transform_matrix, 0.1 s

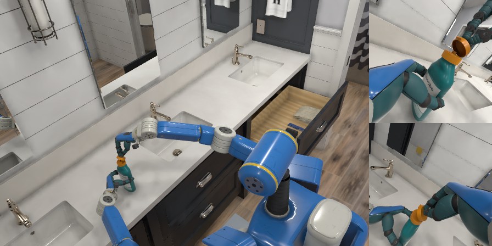R 774 100 1140, 18 29 -94, 96 15 23, 0, tips 15 41 124, 21 51 125, 4 49 124. L 774 110 1000, 0 -94 -34, -100 0 0, 70, tips 16 -7 125, 21 -94 127, 4 -91 125. Base. Camera -198 634 2136, 55 -55 -63, -75 -66 -9
right matrix: -0.207 0.962 0.179 0.774 0.946 0.150 0.289 0.100 0.251 0.229 -0.941 1.140; gripper: 0.000; thumb: 0.015 0.041 0.124; index: 0.021 0.051 0.125; middle: 0.004 0.049 0.124
left matrix: -0.003 -1.000 0.000 0.774 -0.339 0.001 -0.941 0.110 0.941 -0.003 -0.339 1.000; gripper: 0.070; thumb: 0.016 -0.007 0.125; index: 0.021 -0.094 0.127; middle: 0.004 -0.091 0.125
base: 0.000 0.000 0.000

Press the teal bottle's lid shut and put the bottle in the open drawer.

right matrix: -0.207 0.961 0.181 0.775 0.946 0.149 0.289 0.116 0.250 0.231 -0.940 1.141; thumb: 0.015 0.044 0.123; index: 0.021 0.048 0.125
left matrix: -0.003 -1.000 -0.001 0.774 -0.339 0.001 -0.941 0.111 0.941 -0.002 -0.339 1.000; gripper: 0.056; thumb: 0.016 -0.025 0.123; index: 0.021 -0.090 0.128; middle: 0.004 -0.081 0.124
